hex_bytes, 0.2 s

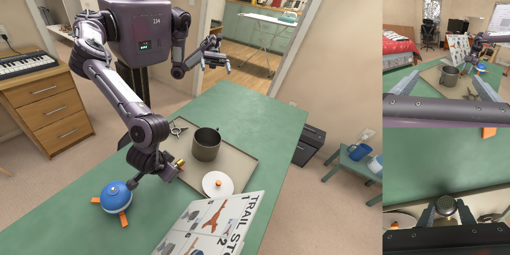R -28 536 353, 29 86 41, -75 -7 66, 44. L 145 328 764, 2 14 -99, -100 -6 -3, 110. Base. Camera 575, 6 67 74, 100 -9 0

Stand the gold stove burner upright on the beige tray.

78C80E73C8C186E677AF67FE7FB7FE800800800000800800800
